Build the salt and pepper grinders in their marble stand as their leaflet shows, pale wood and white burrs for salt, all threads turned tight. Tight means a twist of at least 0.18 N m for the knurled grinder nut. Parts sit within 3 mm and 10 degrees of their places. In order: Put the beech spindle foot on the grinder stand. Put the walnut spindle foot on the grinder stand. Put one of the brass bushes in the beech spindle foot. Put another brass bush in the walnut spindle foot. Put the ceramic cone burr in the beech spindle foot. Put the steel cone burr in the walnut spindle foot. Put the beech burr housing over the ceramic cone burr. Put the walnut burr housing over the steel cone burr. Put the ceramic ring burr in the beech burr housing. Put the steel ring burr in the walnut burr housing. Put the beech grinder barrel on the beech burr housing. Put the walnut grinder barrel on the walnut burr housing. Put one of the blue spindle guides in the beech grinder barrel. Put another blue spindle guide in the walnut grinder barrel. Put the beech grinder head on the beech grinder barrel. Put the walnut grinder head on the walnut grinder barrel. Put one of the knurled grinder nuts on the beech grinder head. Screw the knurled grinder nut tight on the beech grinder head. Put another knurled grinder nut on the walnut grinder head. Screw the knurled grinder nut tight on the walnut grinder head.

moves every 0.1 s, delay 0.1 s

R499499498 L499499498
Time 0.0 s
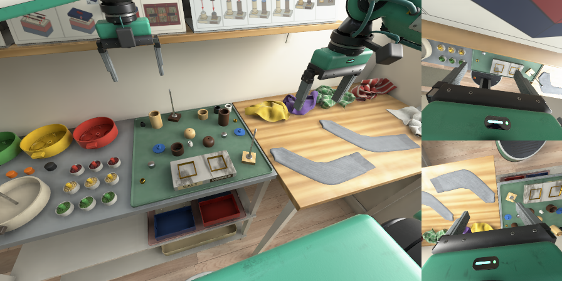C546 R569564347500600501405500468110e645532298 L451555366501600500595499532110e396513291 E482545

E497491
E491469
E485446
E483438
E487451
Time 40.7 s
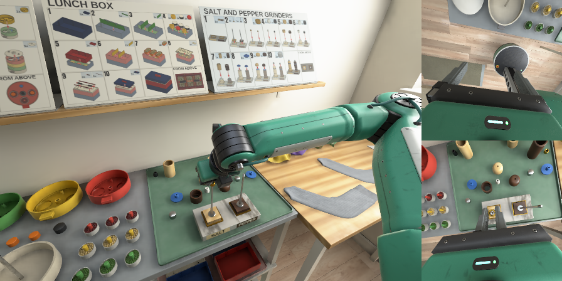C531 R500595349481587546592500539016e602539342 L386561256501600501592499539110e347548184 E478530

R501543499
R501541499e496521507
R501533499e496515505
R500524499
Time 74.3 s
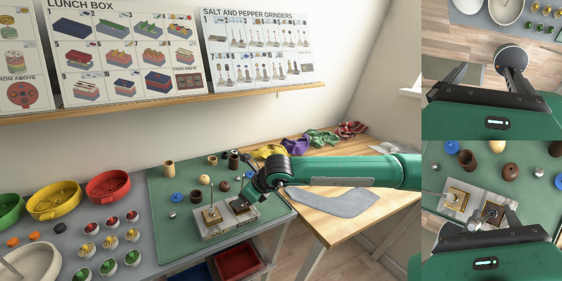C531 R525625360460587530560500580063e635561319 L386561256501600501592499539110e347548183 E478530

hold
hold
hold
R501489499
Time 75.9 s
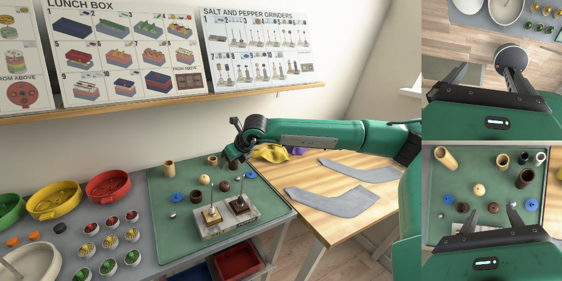C531 R515607390472587541583500556066e620550333 L386561256500600501592499539110e347548183 E478530

R485526555501525500500e451504531
R484527555502525499500e448506529
R484527555502524499500e444508527
R485526552501520500500
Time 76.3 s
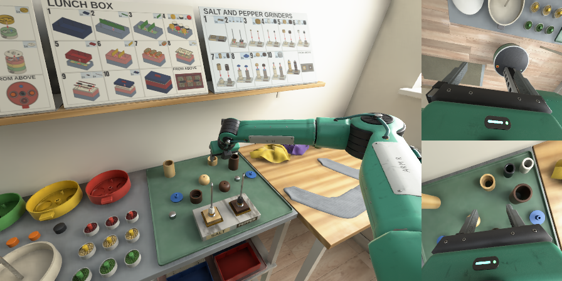C531 R508618413488587548597500524066e600552345 L386561256500600501592499539110e347548183 E478530

R487522547501515500500
R490518537501509500500
R493513527501505500500
R496508517
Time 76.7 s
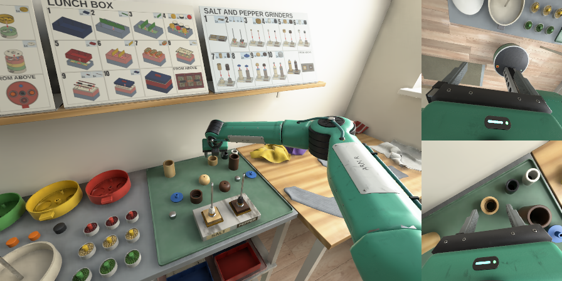C531 R502627432498587549600500505066e579558353 L387561256500600501592499539110e347548183 E478530

R498505509
R500501504
R501500501
hold
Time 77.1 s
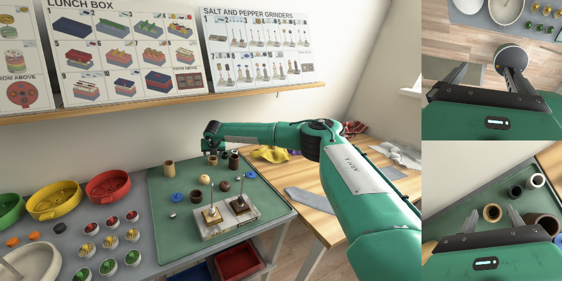C531 R501629435498587549600500505066e576559353 L387561256500600501592499539110e347548183 E478530

hold
hold
R501506499
R501512499
R501516499
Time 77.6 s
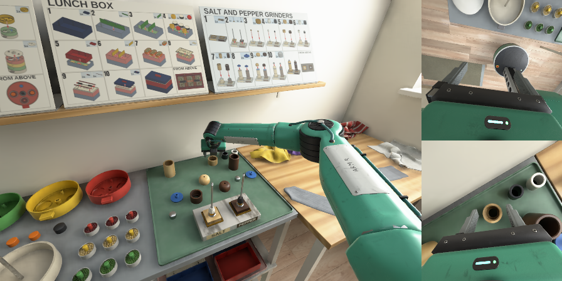C531 R501630435498587550600500505066e576560354 L387561256501600501592499539110e347548183 E478530

R500516500
R500513499
R501509499501500500500
R502504499
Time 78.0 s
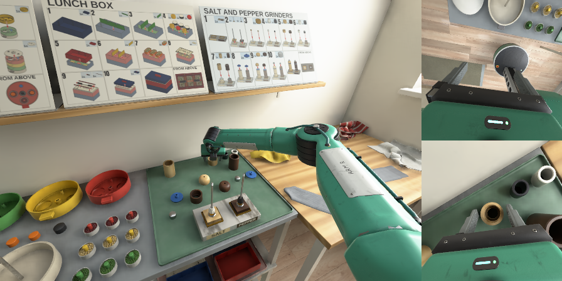C531 R501637435498587550600500505066e575563354 L387561256501600501592499539110e347548183 E478530

hold
hold
hold
R500499499500500500460
R500499499500500500460
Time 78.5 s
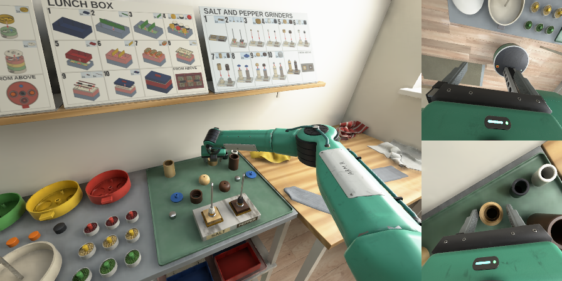C531 R501638435498586550600500505066e575564354 L387561256501600501592499539110e347548183 E478530

R501499499500500501460
R501499500500500501490
R501499500500500500490
R500499499500500500490
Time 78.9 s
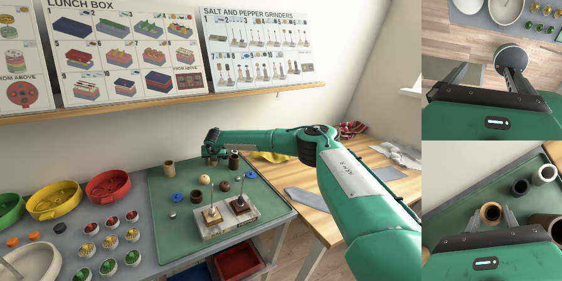C531 R501638435497587550600500505049e575564354 L387561256501600501592499539110e347548183 E478530

R501499499
hold
hold
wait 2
R501487499e498493500
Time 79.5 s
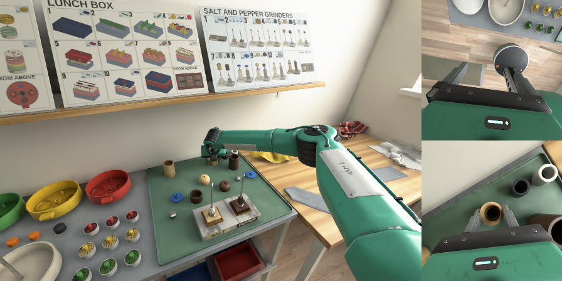C531 R501638435497587550600500505049e575564354 L387561256501600501592499539110e347548183 E478530

R501475498e502486499
R500464491
R500461480
R500461463500498500500
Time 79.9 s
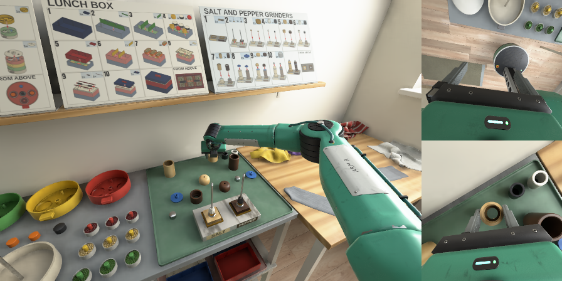C531 R501629434497586550600500505049e577559353 L387561256501600501592499539110e347548183 E478530

R500464449499495500500
R500467441499493500500e529481489
R499469439499492500500e527481488
R499471438499491500500e524483488
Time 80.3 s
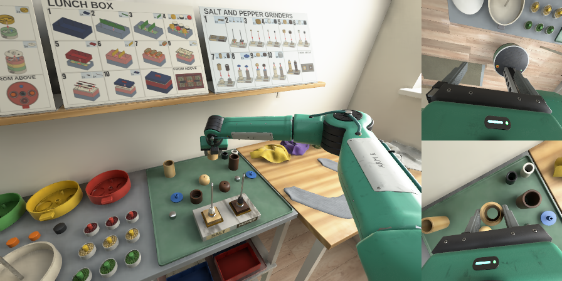C531 R501612412494586550599500512049e591549348 L387561256501600501592499539110e347548183 E478530

R499471437499490500500e522485488
R499470437499490500500e519487489
R499471437499490499500e516487490
R499470437499490500500e513487490
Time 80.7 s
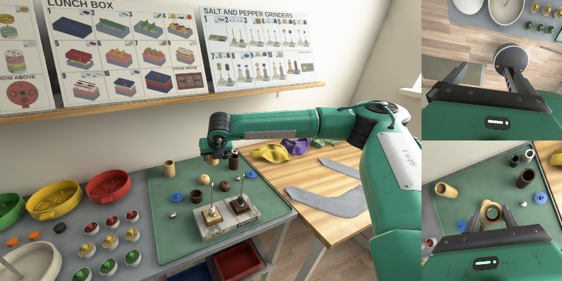C531 R501602390488586549597500524049e599544344 L387560256501600501592499539110e347548183 E478530

R499471438499491500500e511484490
R499473440499492500500
R499476444500494499500
R499485454
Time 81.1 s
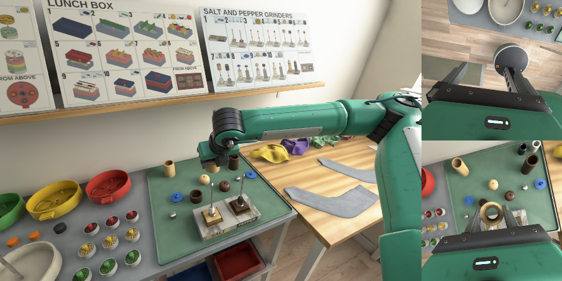C531 R500590365482586547593500536049e604538340 L386561256501600501592499539110e347548183 E478530

R499494465499499500500
R500502480
R500504491
R501503497
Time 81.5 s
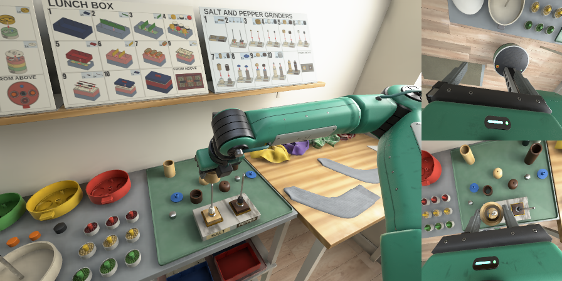C531 R500587350481586546592500539049e603535340 L386561256501600501592499539110e347548184 E478530

hold
hold
hold
hold
R501508499
